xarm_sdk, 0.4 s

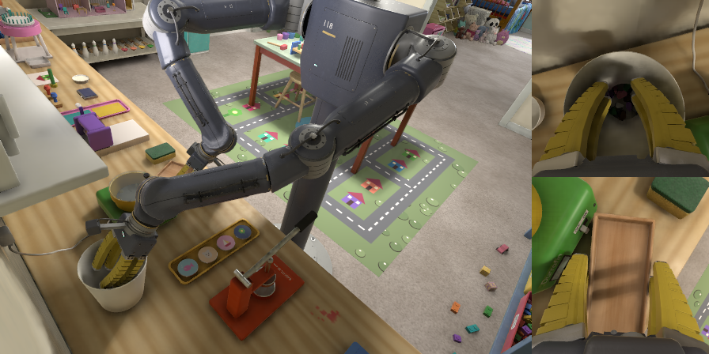R 499 -223 788, 19 -45 -87, -93 -38 0, 95. L 881 -9 840, 57 -12 -81, -21 -98 0, 35. Camera 1007 461 1542, -62 -44 -65, -67 73 15
right.set_servo_cartesian([499.4, -223.0, 787.5, -179.9, -29.3, -67.8])
right.set_gripper_position(734)
left.set_servo_cartesian([880.8, -8.9, 839.8, 179.7, -36.0, -11.8])
left.set_gripper_position(272)

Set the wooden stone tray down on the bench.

right.set_servo_cartesian([499.4, -222.9, 786.7, -179.9, -29.2, -67.8])
right.set_gripper_position(650)
left.set_servo_cartesian([879.8, -8.8, 842.8, 179.7, -35.9, -11.8])
left.set_gripper_position(262)
